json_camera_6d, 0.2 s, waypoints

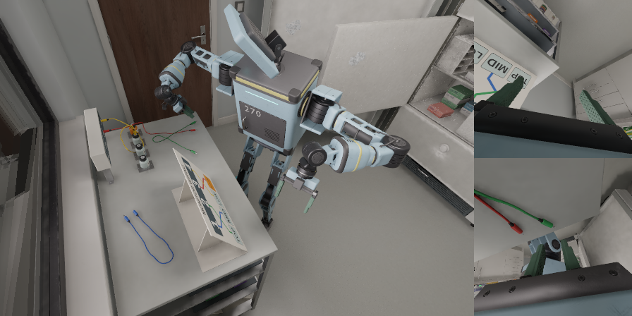R -265 -257 1549, 62 45 64, -17 -73 67, 32. L 208 164 1003, -29 86 42, 82 44 -36, 110. Base. Camera 1031, 5 -69 -73
{"right": {"position": [-0.265, -0.257, 1.549], "rotation": [-0.769, 0.519, 0.373, -0.166, -0.725, 0.668], "gripper": 0.032}, "left": {"position": [0.208, 0.164, 1.003], "rotation": [0.491, -0.240, 0.837, 0.823, 0.443, -0.356], "gripper": 0.110}, "base": [0.000, 0.000, 0.000]}

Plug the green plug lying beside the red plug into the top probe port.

{"right": {"position": [-0.265, -0.258, 1.548], "rotation": [-0.767, 0.528, 0.364, -0.183, -0.724, 0.666], "gripper": 0.032}, "left": {"position": [0.208, 0.164, 1.003], "rotation": [0.491, -0.240, 0.837, 0.823, 0.443, -0.356], "gripper": 0.110}, "base": [0.000, 0.000, 0.000]}
